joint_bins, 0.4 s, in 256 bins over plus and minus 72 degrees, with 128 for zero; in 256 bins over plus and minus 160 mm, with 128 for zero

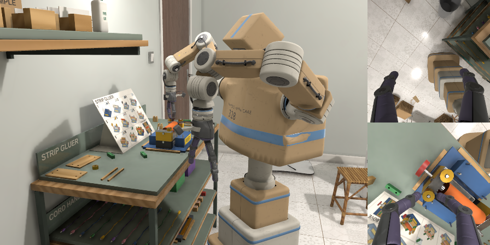R joints 20 136 -56 110 -46 31 8, 136 -625 944, 0 0 -100, 9 100 0, 32, tips 0 -25 146, 0 24 146. L joints 125 27 -106 101 -84 29 -108, 391 219 995, 0 0 -100, 0 -100 0, 126, tips 0 75 146, 0 -74 147. Torso joints 443. Base. Camera 814 1007 1354, -41 -88 -24, -91 42 -1

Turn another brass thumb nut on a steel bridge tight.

119 133 124 129 142 130 47 64 128 128 128 128 128 128 128 128 128 128 128 128 128 255 128 128 128 128 128 128 128 128 128 128
